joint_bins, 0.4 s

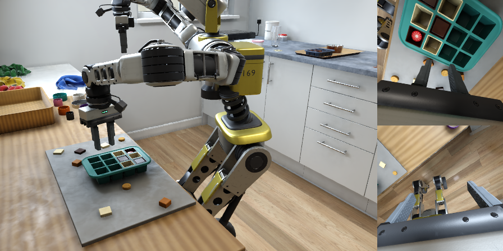R joints 140 48 -108 110 -53 98 -121, 353 -196 297, 0 0 -100, 0 -100 0, 110. L joints 107 50 -114 110 -83 77 3, 417 213 74, -1 0 -100, 81 58 0, 36. Torso joints 340. Base. Camera 298 1092 480, -14 -91 -38, -99 16 -1

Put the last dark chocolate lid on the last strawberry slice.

128 128 128 128 128 128 128 255 115 75 131 66 142 123 156 83 128 128 128 128
